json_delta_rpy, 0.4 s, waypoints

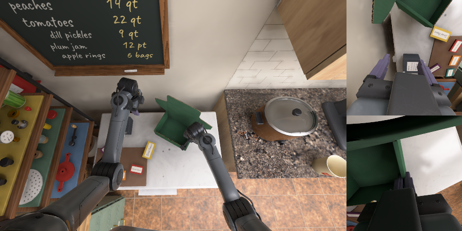R 415 -76 973, 0 0 -100, -38 -93 0, 9. L 536 244 1108, 0 0 -100, -100 7 0, 78. Base. Camera 215 7 1864, 36 4 -93, 12 -99 0

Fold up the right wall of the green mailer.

{"right": {"position": {"x": -0.1, "y": -0.3, "z": -29.4}, "rotation": {"roll": 0.2, "pitch": 0.2, "yaw": 0.4}, "grip": 0.00}, "left": {"position": {"x": 0.1, "y": 0.0, "z": 0.1}}}
